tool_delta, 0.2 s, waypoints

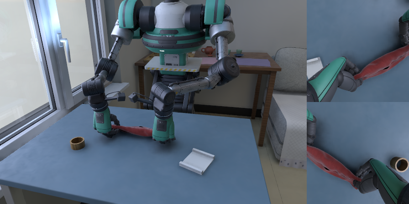R -161 453 814, 31 62 72, -19 78 -59, 2, tips 15 37 123, 21 53 126, 4 55 124, -13 50 122, -28 52 109. L 20 450 757, 15 61 78, 18 -79 58, 0, tips 15 -35 124, 21 -52 125, 4 -50 125, -12 -48 122, -28 -50 109. Base. Camera 478, -1 39 92, 100 3 0

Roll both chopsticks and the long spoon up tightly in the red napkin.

R500498498500500500508t500496501i500508500m500507501r501510500l500508500 L500501500500500500506t499502501i500492500m500490500r500490500l500489500 B500500500
